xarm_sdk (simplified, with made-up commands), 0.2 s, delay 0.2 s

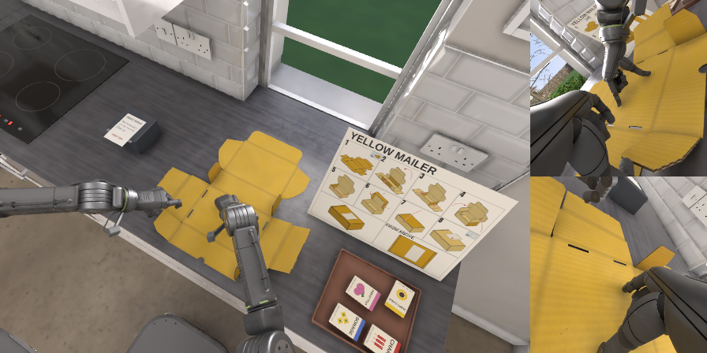R 547 12 9, 1 1 -100, 57 82 1, 64, tips 10 -13 101, 12 90 103, 5 37 63, -8 34 55, -18 33 50. L 463 145 52, 17 -15 -97, -72 66 -22, 31, tips 11 -10 91, 13 -69 91, 5 -37 63, -8 -34 56, -18 -33 50. Base. Camera 290 -220 844, 46 20 -87, 48 -88 5
right.set_servo_cartesian([546.6, 11.8, 8.6, 179.3, 0.4, 145.3])
right.set_gripper_position(677)
right.move_thumb(10.5, -13.2, 100.9)
right.move_index(12.3, 90.5, 103.1)
right.move_middle(5.0, 36.7, 62.7)
right.move_ring(-8.1, 33.8, 55.2)
right.move_little(-18.3, 33.2, 50.2)
left.set_servo_cartesian([462.8, 145.2, 51.6, -167.2, 0.3, -132.5])
left.set_gripper_position(326)
left.move_thumb(11.2, -9.5, 90.7)
left.move_index(12.9, -69.4, 91.4)
left.move_middle(4.9, -36.7, 62.7)
left.move_ring(-8.4, -33.9, 55.7)
left.move_little(-17.8, -33.1, 50.4)
base.move(0.0, 0.0, 0.0)

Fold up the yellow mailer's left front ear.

right.set_servo_cartesian([545.2, 10.6, -3.4, 180.2, -0.1, 145.5])
right.set_gripper_position(702)
right.move_thumb(15.4, -14.1, 100.9)
right.move_index(16.4, 96.6, 100.1)
right.move_little(-18.2, 33.2, 50.2)
left.set_servo_cartesian([465.3, 107.3, 65.8, -162.2, -0.2, -132.1])
left.set_gripper_position(289)
left.move_thumb(17.2, -12.6, 89.3)
left.move_index(12.9, -69.5, 91.3)
left.move_middle(4.9, -36.7, 62.8)
left.move_ring(-8.2, -33.9, 56.0)
left.move_little(-17.6, -33.1, 50.7)
base.move(0.0, -0.1, 0.0)
